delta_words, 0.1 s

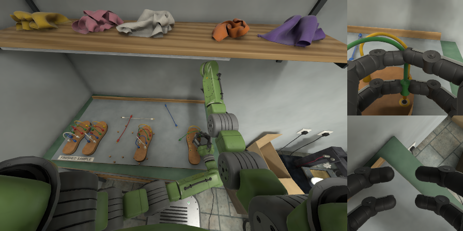R 264 550 625, 32 91 27, 65 0 -76, 21, tips 19 -18 131, 18 19 131, -18 19 130, -18 -19 130. L 166 646 367, -15 4 99, 99 0 15, 0, tips 22 4 129, 18 -6 132, -18 -10 130, -18 11 130. Base. Camera 729, 0 78 62, 100 0 0

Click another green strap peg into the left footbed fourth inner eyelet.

R right 0 tipaway 0 close 1t500500500i500500500m500500501r500500500 L down 8 tipaway 1t495475475i500538458m500536465r500463464 B500500500
